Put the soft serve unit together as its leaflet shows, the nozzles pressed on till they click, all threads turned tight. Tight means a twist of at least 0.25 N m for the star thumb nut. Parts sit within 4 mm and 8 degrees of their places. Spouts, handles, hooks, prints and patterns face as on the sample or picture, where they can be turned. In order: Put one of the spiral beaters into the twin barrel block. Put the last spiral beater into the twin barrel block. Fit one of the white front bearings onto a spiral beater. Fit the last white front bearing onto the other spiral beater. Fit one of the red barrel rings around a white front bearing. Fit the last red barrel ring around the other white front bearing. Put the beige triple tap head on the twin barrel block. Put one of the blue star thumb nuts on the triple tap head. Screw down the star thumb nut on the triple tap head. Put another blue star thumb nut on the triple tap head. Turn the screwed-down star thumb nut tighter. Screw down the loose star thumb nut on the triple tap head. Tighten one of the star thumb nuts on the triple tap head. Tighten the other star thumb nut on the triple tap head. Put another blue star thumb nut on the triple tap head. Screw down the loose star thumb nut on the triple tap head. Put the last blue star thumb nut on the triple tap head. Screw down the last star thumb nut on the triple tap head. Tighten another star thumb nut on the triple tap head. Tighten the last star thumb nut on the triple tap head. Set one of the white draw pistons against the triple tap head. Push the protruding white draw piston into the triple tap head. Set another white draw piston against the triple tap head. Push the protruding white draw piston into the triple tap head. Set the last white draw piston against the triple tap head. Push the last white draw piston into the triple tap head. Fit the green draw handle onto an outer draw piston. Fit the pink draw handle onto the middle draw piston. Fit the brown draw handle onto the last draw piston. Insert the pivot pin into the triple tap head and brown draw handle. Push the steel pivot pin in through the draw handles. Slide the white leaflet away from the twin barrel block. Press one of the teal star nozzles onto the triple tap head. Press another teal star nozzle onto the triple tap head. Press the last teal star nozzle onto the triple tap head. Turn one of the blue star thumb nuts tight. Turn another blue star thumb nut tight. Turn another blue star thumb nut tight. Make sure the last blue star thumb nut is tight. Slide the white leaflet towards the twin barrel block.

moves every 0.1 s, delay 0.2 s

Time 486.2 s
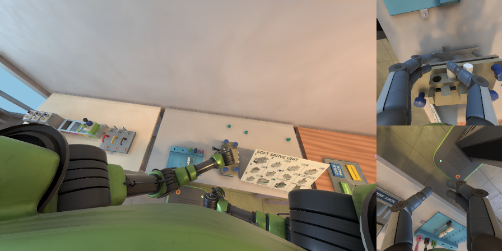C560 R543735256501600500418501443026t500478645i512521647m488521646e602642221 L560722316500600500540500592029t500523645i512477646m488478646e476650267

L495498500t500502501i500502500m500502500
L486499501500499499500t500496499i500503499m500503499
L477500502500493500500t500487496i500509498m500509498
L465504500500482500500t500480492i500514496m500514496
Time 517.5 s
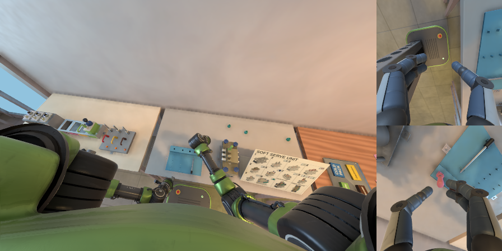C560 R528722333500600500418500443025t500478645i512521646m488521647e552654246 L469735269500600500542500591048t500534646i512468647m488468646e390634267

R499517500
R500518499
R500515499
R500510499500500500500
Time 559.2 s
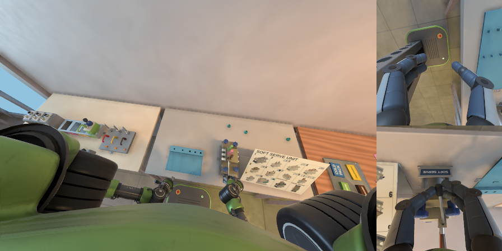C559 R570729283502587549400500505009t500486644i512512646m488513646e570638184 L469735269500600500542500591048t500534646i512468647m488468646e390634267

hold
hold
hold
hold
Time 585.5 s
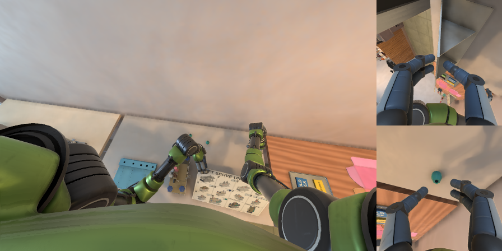C560 R629728334524597508470500595043t500469645i512530647m488529646e575645273 L524679287538575446520550584017t500517645i512483647m488483647e438654247

hold
hold
hold
Lt500495500i500505500m500505500
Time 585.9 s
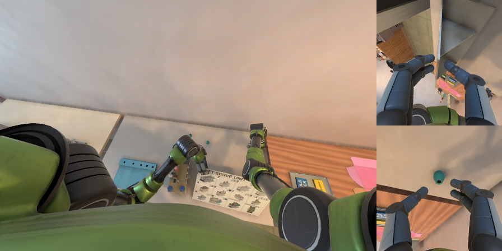C560 R631730334525597507474500596043t500469645i512530647m488529646e576644275 L525680286538575446520550584018t500518645i512483647m488483647e438654246

hold
Lt500495500i500505500m500505500
Lt500495500i500505500m500505500
Lt500495500i500505500m500505500
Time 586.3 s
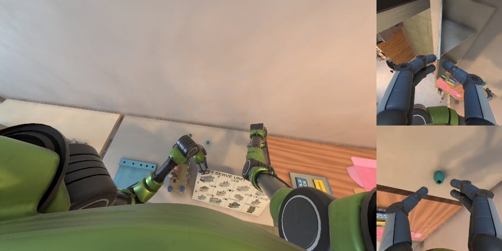C560 R631730334525597507474500597043t500469645i512530647m488529646e576644275 L525680286538575446520550584011t500514645i512486647m488487647e438654246

Lt500495500i500505500m500503500
Lt500495500i500500499m500500499
Lt500499499i500502499m500503499
Lt500496498i500505498m500506498
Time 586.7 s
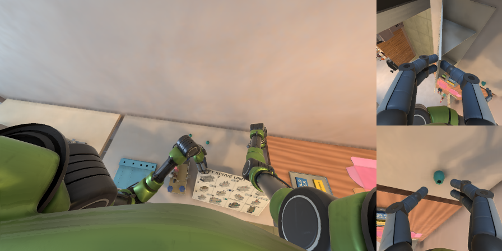C560 R631730334525597507474500596043t500469645i512530647m488529646e576644275 L525680286538575446520550584002t500509645i512490647m488490647e438654247

Lt500492495i500510496m500510496
Lt500489495i500511496m500511496
Lt500490495
Lt500490495
hold
L499499500
L500498501500501500500
L502496504500502500500
L506496508500503500500
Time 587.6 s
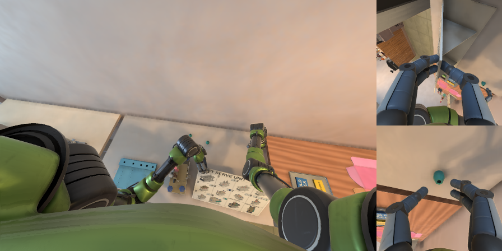C560 R631730334525597507474500596043t500469645i512530647m488529646e576644275 L525680286538575446520550584000t500507644i512492646m488492646e438654246

L509497512500504499500
L510498514500505499500
L510498513500505500500
L507498509
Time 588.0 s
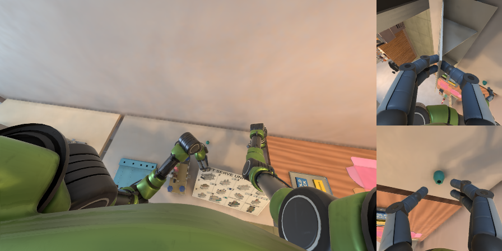C560 R631730334525597507474500596043t500469645i512530647m488529646e576644275 L527679289537575445523550583000t500507644i512492646m488492646e441655249

hold
R499499499
hold
hold
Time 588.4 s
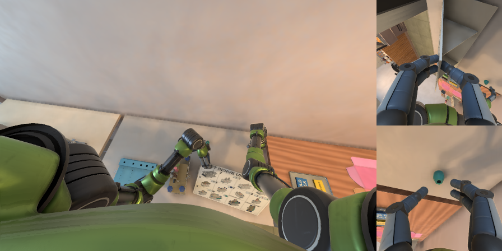C560 R631730334525597507474500596043t500469645i512530647m488529646e576644275 L529679292534575443526551582000t500507644i512492646m488492646e445655253

L503500504501502499500
L508500510501504499500
L514500516500506500500
L518500521500507500500
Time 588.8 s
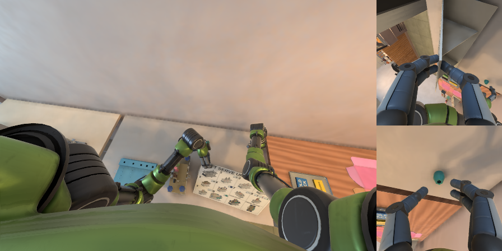C560 R631730334525597507474500596043t500469645i512530647m488529646e576644275 L530679293534575443527550582000t500507644i512492646m488492646e446655253

L521499523500508500500
L523499523501509500500
L523499523501509500500
L524499522501509500500
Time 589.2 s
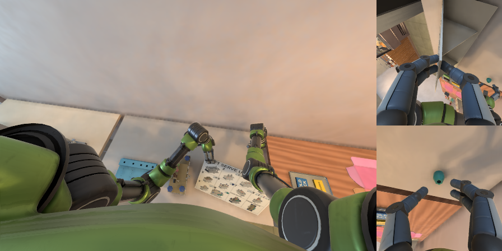C560 R631730334525597507474500596043t500469645i512530647m488529646e576644275 L536679299529575440534550580000t500507644i512492646m488492646e453655260

L524499522500509500500
L525498521500509500500
L524498520500509500500
L524499519501508499500
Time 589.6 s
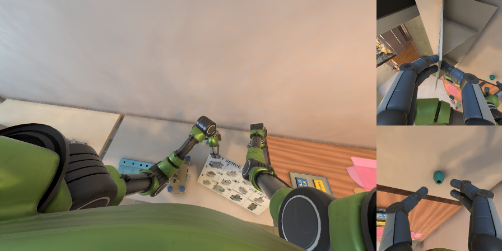C560 R631730334525597507474500596043t500469645i512530647m488529646e576644275 L544679306523575438542550576000t500507644i512492646m488492646e462653269

L523499517501508499500
L521499515501507499500
L515501511500505500500
L509503507500503500500t500492496i500506497m500507497
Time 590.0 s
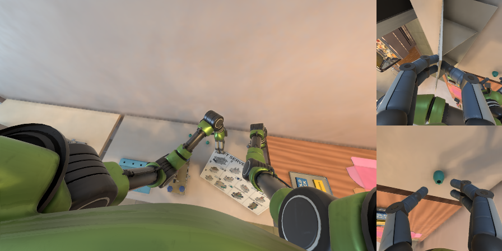C560 R631730333525597507474500596043t500469645i512530647m488529646e576644274 L551679312517575436549550571000t500507644i512492646m488492646e471649277

Lt500497499i500502499m500502499
L501501500t500501500i500499500m500499500
Lt500502500i500498500m500498500
Lt500504500i500497500m500497500
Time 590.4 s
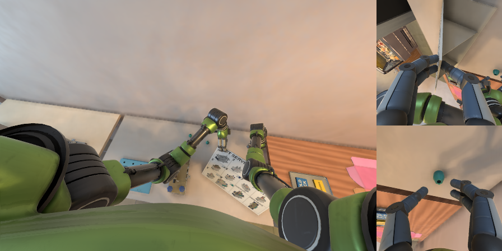C560 R630730333525597507474500596043t500469645i512530647m488529646e576644274 L555680315514575435551550570000t500508645i512491646m488491647e475647281

Lt500504500i500496500m500496500
Lt500510500i500491500m500491500
hold
Lt500507501
hold
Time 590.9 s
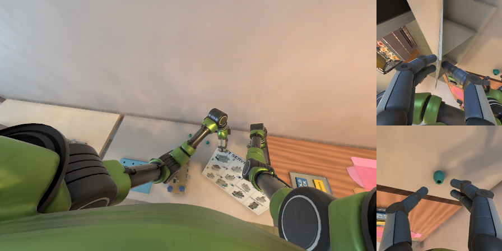C560 R630730333525597507474500596043t500469645i512530647m488529646e576644275 L555680315514575435551550570013t500515645i512485646m488485646e475647281

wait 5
L498499499
hold
hold
R499500499500498500500
R499500499500495499500
R500502498500489499500
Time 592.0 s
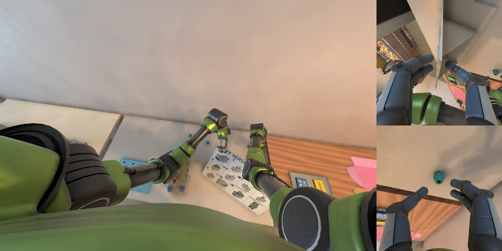C560 R630730333525597507474500596043t500469645i512530647m488529646e576644275 L555680315515575435551550570022t500520646i512481646m488481647e475647281

R500503498500485499500
R500505498500483500500 L499499499
R500505499500484500500
R500511498500488500500
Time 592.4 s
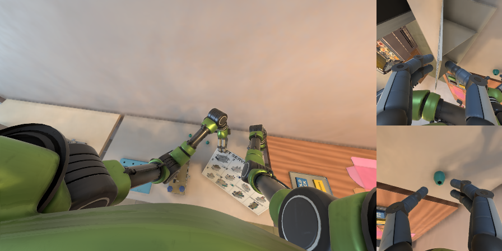C560 R631731333524597509463500593043t500469645i512530647m488529646e575645272 L555680315515575435551550570022t500520646i512481646m488481647e475647281

R500516499
R499519499
R499517500
R499512499
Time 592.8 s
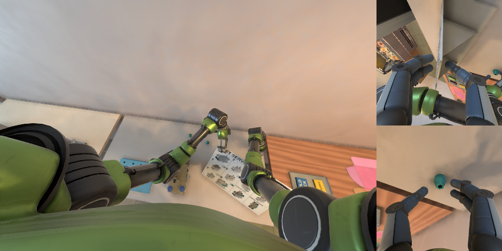C560 R631735333522597512451500587043t500469645i512530647m488529646e574646271 L555680315515575435551550570022t500520646i512481646m488481647e475647281

hold
hold
Rt500504500i500496500m500496500
Rt500512500i500488500m500489500
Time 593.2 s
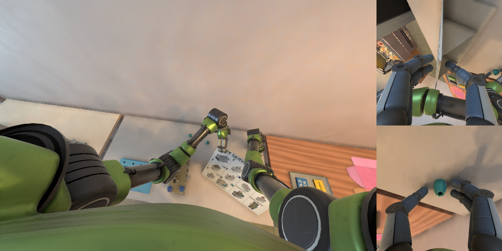C560 R631739333523597512451500587043t500469645i512530647m488529646e575645273 L555680315515575435551550570022t500520646i512481646m488481647e475647281

Ri500488500m500489500
Rt500512500i500488500m500489500
Rt500502500i500498500m500499500
Rt500508497i500494498m500495498
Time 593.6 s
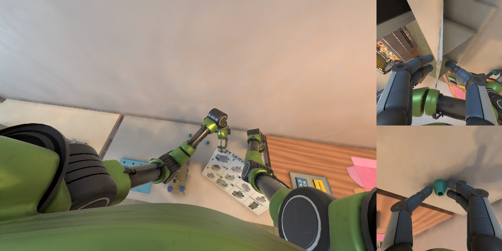C560 R631739333522597512451500587024t500479645i512520647m488520646e575645273 L555680315515575435551550570022t500520646i512481646m488481647e475647281

Rt500515493i500488495m500490496
Rt500517493i500486495m500488496
Rt500508497i500489497m500495499
Rt500509497i500488496m500495499
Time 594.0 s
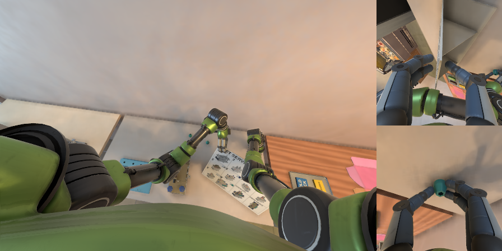C560 R631739333522597512451500587017t500483644i512519647m488515645e575645273 L555680315515575435551550570022t500520646i512481646m488481647e475647281

Rt500510496i500487495m500494498
Rt500512495i500485495m500492497
Rt500513495
hold
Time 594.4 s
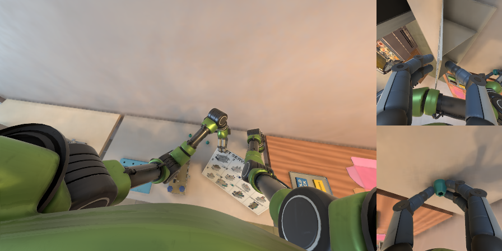C560 R631739333522597512451500587017t500483644i512519646m488515645e575645273 L555680315515575435551550570022t500520646i512481646m488481647e475647281

Ri500485495m500492497
R499494499t500514495i500484495 L498496502
R499486499501500501500i500484494m500491497 L497491507
R496471499503500505500t500515494i500483494 L495483513
R490453497508501511500 L493475519501500500500
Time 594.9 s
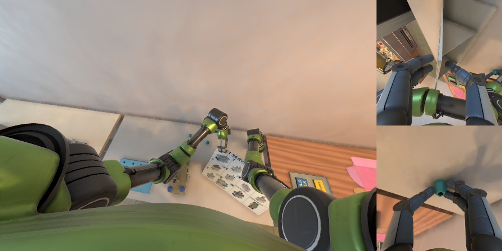C560 R631739333522597512451500587016t500483644i512519646m488514645e575645273 L555680315514575435551550570022t500520646i512481646m488481647e475647281

R479438494513500515500m500491497 L486471522505497501500
R467430491518497517500t500517493i500481493m500489496 L476472520510492502500
R455428490521494516500 L459478515515487504500
R447429489522492515500t500518493 L440486507518484506500
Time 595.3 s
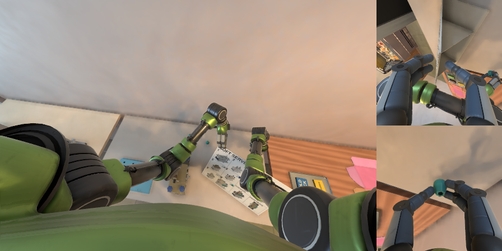C560 R629727333514597519452490587016t500483644i512519647m488514645e572649264 L553673320515576436551549571022t500520646i512481646m488481647e477645284

R442431489522491513500 L426494500519482508500
R439434489521489512500 L418501494519481509500
R437437489520489511500 L415506490519480510500
R435439488519488511500 L415509487518480511500
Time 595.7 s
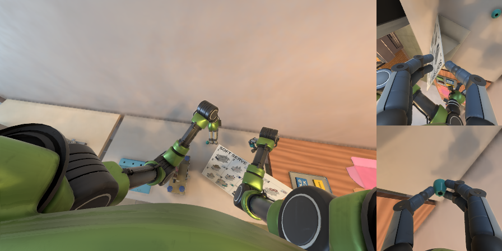C560 R613705331496591541450463578015t500484644i512518647m488513645e563654247 L538668325519587454536537585022t500520646i512481646m488481647e468650278

R434442487517488511500 L416510485517480513500
R432445486516487511500 L416511485516480514500
R430449484514487512500 L418510485515481514500
R428453482513486513500 L421510487514482514500
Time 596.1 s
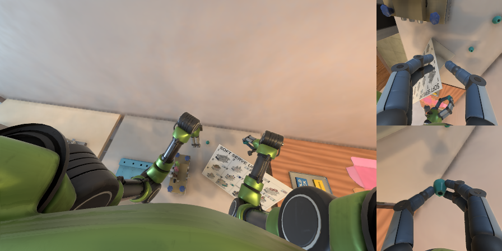C560 R593685328481579558447442562015t500484644i512518647m488513645e556655234 L511671323517596477512521597022t500520646i512481646m488481647e452655260

R426461479511486515500 L433508489512485512500
R423471474510485517500 L449506491509488510500
R423487470508485519500 L467504494506492507500
R424504466506484521500
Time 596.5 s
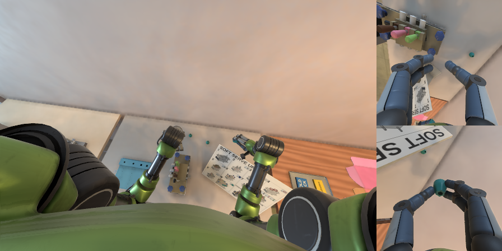C559 R571669324462566565448427544015t500484644i512518647m488513645e551654223 L486674320506600495490506599022t500520646i512481646m488481647e438654242

R430523463504485522500
R436540462502486523500
R444554462501488522500
R450564464500490522500
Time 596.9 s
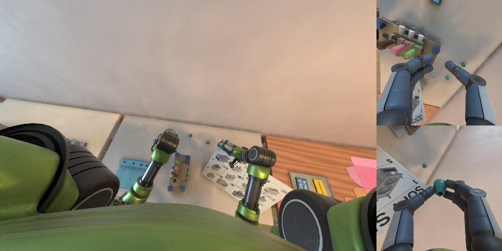C559 R546668314440551561458414530015t500484644i512518647m488513645e548650207 L478675319501600500483500599022t500520646i512481646m488481647e435652236

R456571466499491521500
R459575468499492521500i500480492
R461575471499492522500
R460571475499493522500
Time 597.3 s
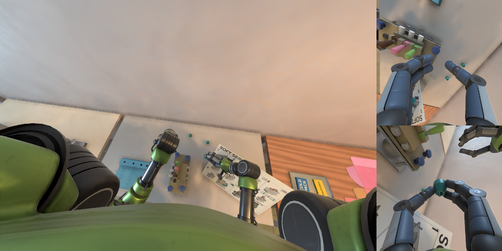C559 R528685303422534552476406525015t500484644i512518647m488513645e546645195 L478675319501600500483500599022t500520646i512481646m488481647e434652237

R463558482499494520500
R469540489499496516500
R478522495499498511500
R486510498
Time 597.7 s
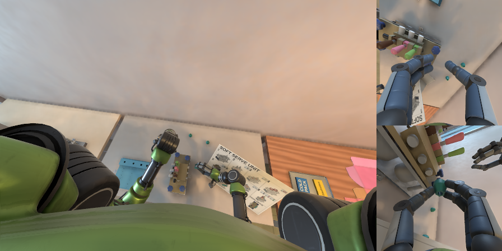C559 R515707295412514545498403524015t500484644i512518647m488513645e549646197 L478675319501600500483500599022t500520646i512481646m488481647e434652236

R492504499500499503500
L499500499
hold
hold
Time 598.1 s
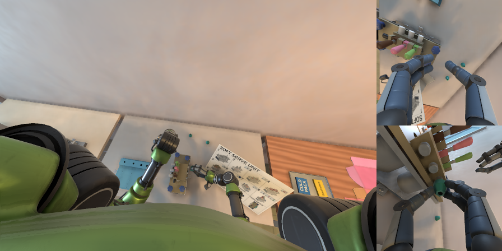C559 R509712294410505543507403525015t500484644i512518647m488513645e553648201 L478675319501600500483500599022t500520646i512481646m488481647e434652236

R500500500
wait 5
L501500500
hold
hold
hold
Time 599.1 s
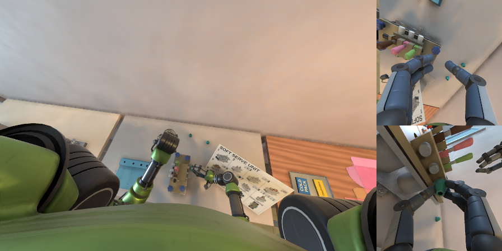C559 R509713294410504543507403525015t500484644i512518647m488513645e553648201 L478675319501600500483500599022t500520646i512481646m488481647e434652236

R499500501499499499500
R497500502499497497500
R494500502
R492500502500498498500
R490500501
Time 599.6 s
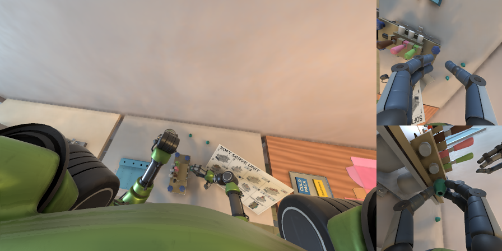C559 R509713294409506542506403525015t500484644i512518647m488513645e553648202 L478675319501600500483500599022t500520646i512481646m488481647e434652237

R489499501
R489499501
R487499501
R486500501
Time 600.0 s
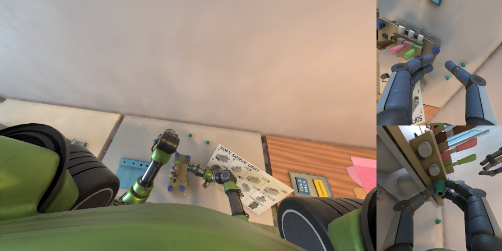C559 R506713295409507541504403525015t500484644i512518646m488513645e556649202 L478675319501600500483500599022t500520646i512481646m488481647e434652236

R486500501t500519492i500483494m500489496
R487500501
hold
hold
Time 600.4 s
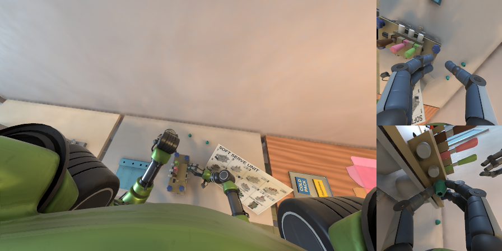C559 R503713295409507541504403525015t500484644i512518646m488513644e556649202 L477675319500600500483500599022t500520646i512481646m488481647e433652236

hold
R490499501500499500500
hold
R489499501
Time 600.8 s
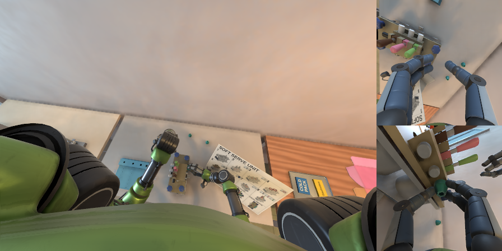C559 R503713295409507541504403525015t500485643i512520647m488514645e556649202 L477675319500600500483500599022t500520646i512481646m488481647e433652236

R487499501
R486499501
R485499502
R484498502
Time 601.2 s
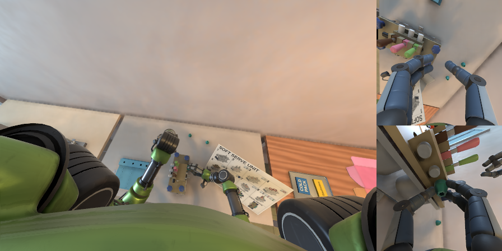C559 R503713295409508541503403526014t500486643i512520647m488514645e556649202 L477675319500600500483500599022t500520646i512481646m488481647e433652236

hold
hold
hold
R489498501
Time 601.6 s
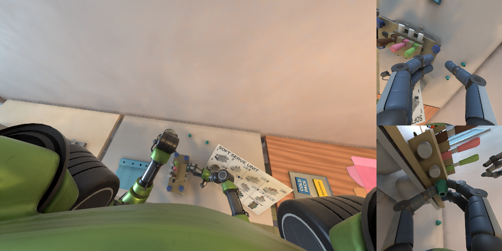C559 R502713295409508541503403526014t500486642i512521647m488514645e556649203 L476675319500600500483500599022t500520646i512481646m488481647e432652236

R493498500 L496500499500500500500
R498498499
R501498499t500512496i500485495m500491497
R501498499t500504499i500495499m500497499
Rt500500499i500501500m500501500
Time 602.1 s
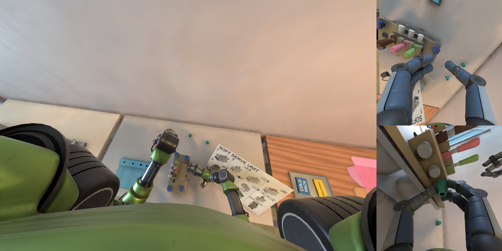C559 R503713295409508540503403526014t500486643i512521647m488514645e556649202 L477675319500600500483500599022t500520646i512481646m488481647e433652236

R500499499t500498499i500503500m500503500
Rt500498499i500504500m500505500
Rt500497500i500505500m500506500
Rt500493502m500510501
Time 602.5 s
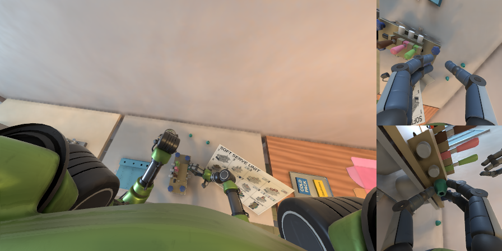C559 R505713295409508540503403526018t500483643i512522647m488514645e557649202 L478675319500600500483500599022t500520646i512481646m488481647e435652236

Rt500492502i500501499m500510501
Rm500506501
Rt500496501
Rt500497501 L500500500
